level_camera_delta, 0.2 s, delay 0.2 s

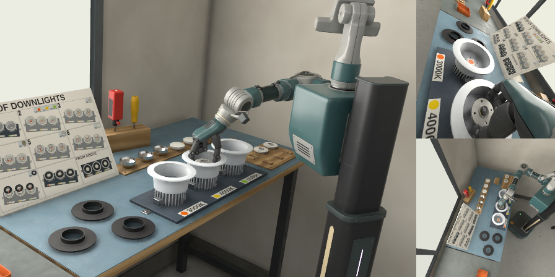R 41 581 1438, 1 100 0, -95 1 -31, 35, tips 15 13 124, 15 81 125, 7 45 63, -10 42 57, -22 42 51. Base. Camera 664, 3 33 94, 100 -9 0

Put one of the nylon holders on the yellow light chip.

R500504500500500500485t501508499i501492499m500500500r500499501l501499500 B500500500
